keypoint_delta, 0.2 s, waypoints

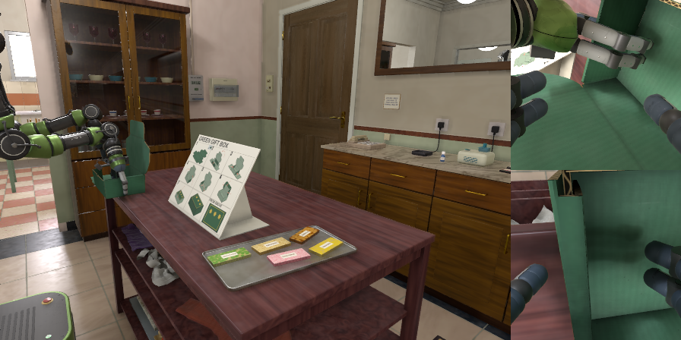R -569 396 1291, -1 98 17, -63 -14 76, 75, tips 0 -47 145, 12 45 146, -12 45 147. L -639 276 1384, 65 54 -53, -43 84 33, 75, tips 0 47 145, 12 -46 147, -12 -45 146. Base. Camera 431, 0 24 97, 100 -1 0

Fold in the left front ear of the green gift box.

R496501511511496487506505495t500499500i500500500m500500500 L442491513490506507497521508t500500500i500500500m500500500 B500500500
